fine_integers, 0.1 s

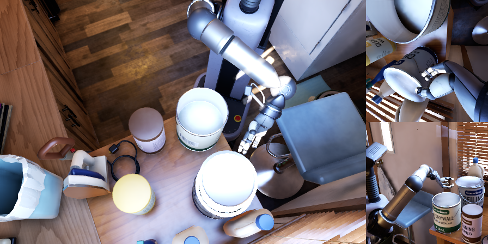R 543 126 216, 99 -17 0, 0 0 -100, 29, tips 13 19 105, 20 60 106, 5 60 106, -8 34 55. Camera 816 22 1006, -34 -11 -93, -34 94 1
54342,12638,21579,-11260,13344,-13357,2850,1298,1888,10456,2043,6007,10570,529,5989,10553,-836,3365,5536

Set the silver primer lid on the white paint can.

50114,13295,22911,-11791,14019,-12880,2851,1305,1909,10486,2045,6000,10572,526,5982,10556,-833,3362,5492
